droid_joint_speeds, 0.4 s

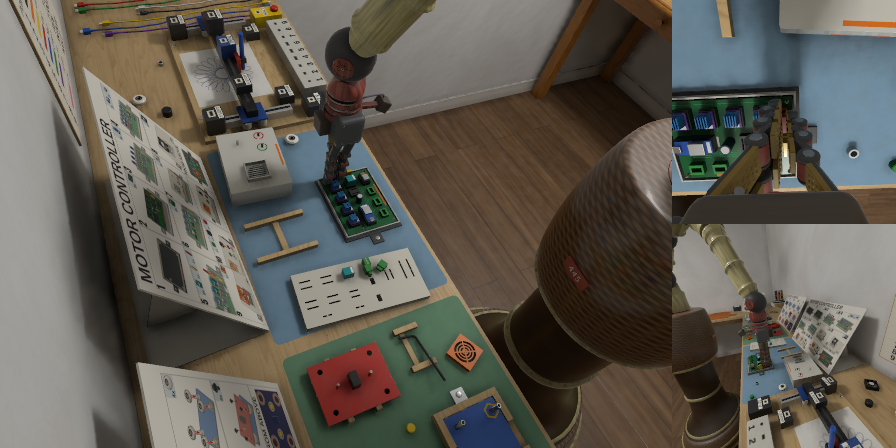R joints 34 43 26 81 1 29 -42, 548 -348 40, 1 0 -100, 12 -99 0, 3. Torso joints 378. Base. Camera 788 252 755, -24 -54 -81, -96 28 10

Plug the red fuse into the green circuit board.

[0.00, 0.05, 0.02, -0.03, 0.00, -0.04, 0.00, 1.00, -0.001, 0.000, 0.000, 0.000]
